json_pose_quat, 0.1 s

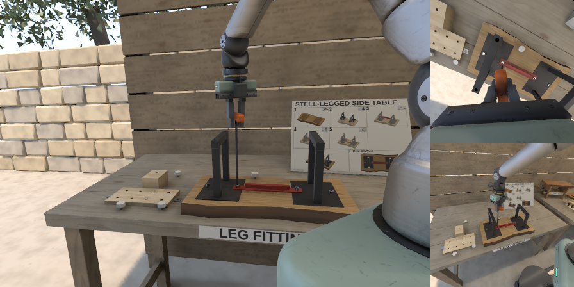R 571 -36 238, 1 1 -100, -17 -99 -1, 19. Camera -85 379 355, 86 -45 -22, -47 -88 -4
{"arm": {"position": [0.571, -0.036, 0.238], "rotation": [0.003, -0.996, 0.086, -0.003], "gripper": 0.019}}

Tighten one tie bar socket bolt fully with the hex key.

{"arm": {"position": [0.572, -0.036, 0.235], "gripper": 0.000}}
